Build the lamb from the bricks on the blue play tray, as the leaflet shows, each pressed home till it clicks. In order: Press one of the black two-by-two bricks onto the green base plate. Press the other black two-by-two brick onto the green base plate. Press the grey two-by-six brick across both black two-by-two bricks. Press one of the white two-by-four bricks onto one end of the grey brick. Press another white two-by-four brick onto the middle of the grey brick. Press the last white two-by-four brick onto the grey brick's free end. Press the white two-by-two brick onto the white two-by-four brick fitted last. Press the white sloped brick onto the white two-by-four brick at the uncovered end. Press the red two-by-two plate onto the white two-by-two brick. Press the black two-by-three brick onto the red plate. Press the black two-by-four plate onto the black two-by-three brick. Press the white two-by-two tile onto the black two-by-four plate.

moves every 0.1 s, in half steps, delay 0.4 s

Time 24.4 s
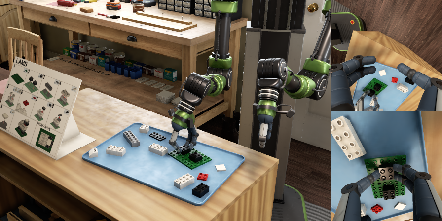C526 R511701584504600503579495561026t500478644i512521646m488521646e551668671 L572676546500600500470500405042t500530630i512471631m488471631e631656621

R461438521498504501500i500503500m500503500
R421440542498508501500t500497501i500504500m500504500
R387454560498514501500t500496501
R369470570499516503500i500503501m500503501
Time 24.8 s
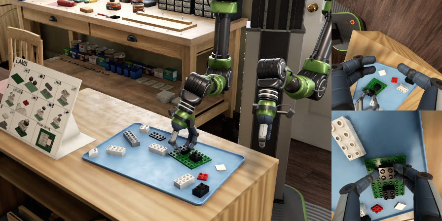C526 R511699584504600503579495561033t500475644i512524646m488525646e551668671 L572675546500600500470500405042t500530630i512471631m488471631e631656621

R362486574500516504500t500497501
R360498573500516504500
R361508572500518504500
R368518571498518505500
